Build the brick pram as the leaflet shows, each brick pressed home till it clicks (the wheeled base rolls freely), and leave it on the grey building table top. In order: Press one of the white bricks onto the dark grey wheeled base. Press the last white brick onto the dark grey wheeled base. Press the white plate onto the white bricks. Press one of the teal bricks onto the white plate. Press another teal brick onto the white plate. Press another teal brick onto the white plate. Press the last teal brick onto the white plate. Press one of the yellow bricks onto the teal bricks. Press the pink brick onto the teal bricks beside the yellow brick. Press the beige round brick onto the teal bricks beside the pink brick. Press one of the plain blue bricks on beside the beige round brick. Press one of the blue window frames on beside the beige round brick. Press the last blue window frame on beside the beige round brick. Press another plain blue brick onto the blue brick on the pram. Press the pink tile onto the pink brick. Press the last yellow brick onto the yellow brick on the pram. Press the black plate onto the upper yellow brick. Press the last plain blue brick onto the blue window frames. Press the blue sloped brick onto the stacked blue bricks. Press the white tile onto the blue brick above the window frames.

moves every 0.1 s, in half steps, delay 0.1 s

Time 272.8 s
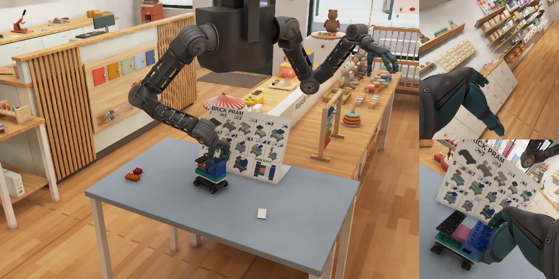C525 R506705631499600501568500574057t515508624i523581625m506581625r490543556e426642666 L682621676518594470452535580096t515512623i521394624m504394625r487393622e626654752

hold
Rt504537493
hold
hold
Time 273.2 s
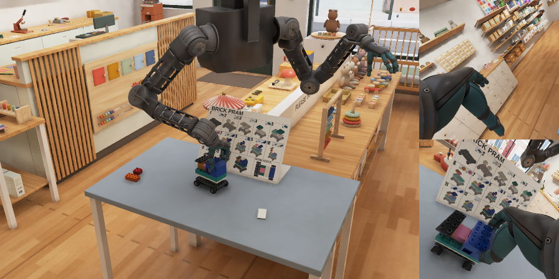C525 R506705631499600501568500573057t514508624i523581625m506581625r490543556e426642666 L682620676518594470452535580096t515512623i521394624m504394625r487393622e626654752

hold
hold
hold
hold
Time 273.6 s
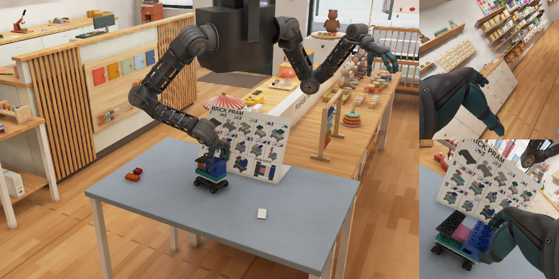C525 R506705631499600501568500574057t514508624i523581625m506581625r490543556e426642666 L682620676518594470452535580096t515512623i521394624m504394625r487393622e626654752

R500500500t502521498i499490499m500490498
R500502500t500502500i500499500m500499500
R500500500t500498500i500502500m500502500
Rt500497500i500504500m500504500
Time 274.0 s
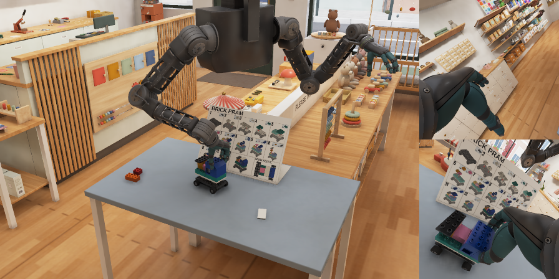C525 R506705631499600501568500574060t514507624i523582625m506582625r490543556e426642666 L682620676518594470452535580096t515512623i521394624m504394625r487393622e626654752

R500494500t500493500i500509500m500509500r500499502
R500492500t501491499i500512500m500512500r500499505
R500486500t501495500i500508500m500508500r500499505
R500482500r500499505
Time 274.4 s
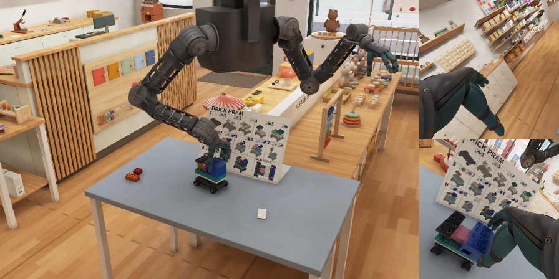C525 R506703631499600501568500573078t515499624i523593625m506592625r490542559e426641666 L682621676518594470452535580096t515512623i521394624m504394625r487393622e626654752

R500484500t500501500r500499505
R500490500r500499504
Rt500501500r500499503
hold
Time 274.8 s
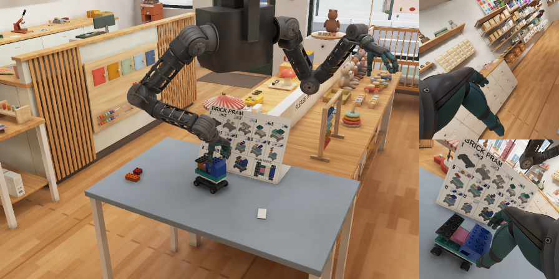C525 R506701631499600501568500573079t515499624i523594625m506594625r490541565e425641666 L682621676518594470452535580096t515512623i521394624m504394625r487393622e626654752

hold
Ri500501500m500499500
Rt500497500i498504500m499488499
Rt500493500i495508500m499462481
Rt500490499i493509499m499455462
Rt500491499i494507498m500468457
